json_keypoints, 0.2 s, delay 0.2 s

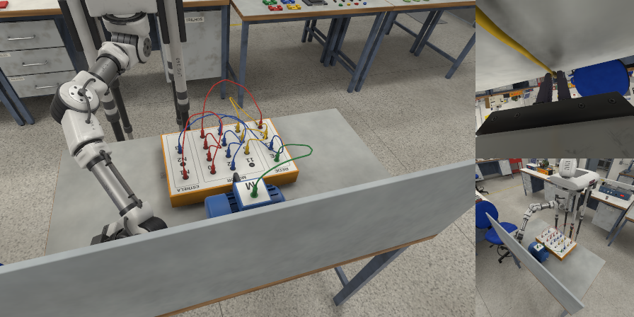R 824 -202 24, -23 -80 -56, 96 -27 0, 11. Base. Camera 1209 53 746, -63 23 -74, 29 96 5
{"arm": {"points": [850.7, -105.9, 90.7, 808.8, -197.7, 24.1, 838.4, -206.0, 23.9]}, "base": [0.0, 0.0, 0.000]}

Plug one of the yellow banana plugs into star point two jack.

{"arm": {"points": [760.8, -127.1, 156.3, 726.9, -212.0, 77.8, 746.2, -217.2, 77.8]}, "base": [0.1, 0.0, 0.000]}
